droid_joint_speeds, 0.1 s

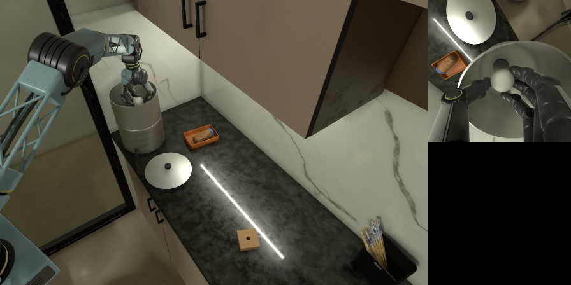R joints -9 58 20 62 -19 63 -91, 877 287 301, 0 0 -100, -50 86 1, 41, tips 0 -28 176, 30 28 179, 0 37 178, -30 13 174. Torso joints 695. Camera 161 -621 1141, 58 39 -72, 56 -83 1

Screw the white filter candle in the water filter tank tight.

[-0.14, -0.06, -0.34, 0.05, 0.34, -0.06, 1.54, 0.83, 0.000, 0.000, 0.000, 0.000, 0.000, 0.000, 0.000, 0.000, 0.000, 0.000, 0.000, 0.000, 0.000]
